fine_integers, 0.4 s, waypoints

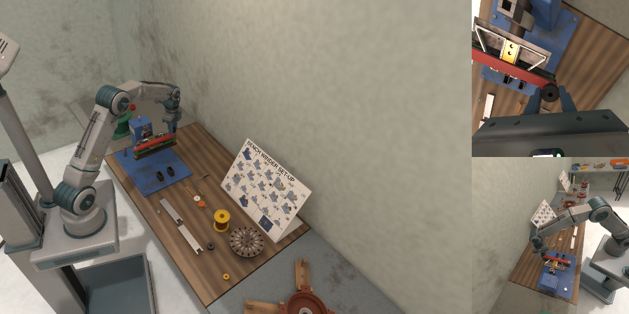R 494 408 1034, -1 0 -100, 66 75 0, 33. Base. Camera 311 -853 2033, 30 67 -68, 94 -33 9
49402,40808,103398,-10973,-29360,-9,3303,0,0,0

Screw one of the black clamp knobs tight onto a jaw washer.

49406,40837,102982,-10975,-29359,-7,30,0,3,0
